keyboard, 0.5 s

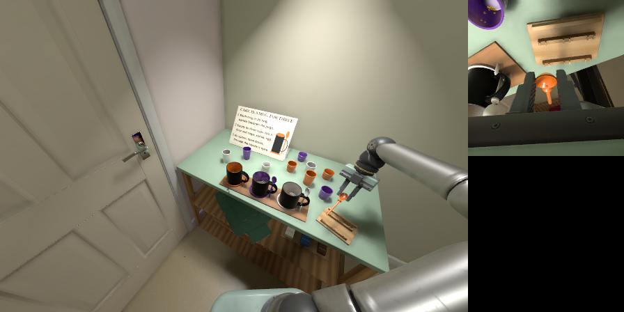R 456 529 401, -27 94 -19, 59 0 -81, 25. Camera 668, 0 62 78, 100 0 0

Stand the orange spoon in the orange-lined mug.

> a99 r51 w43 i9 e3 l14 x25
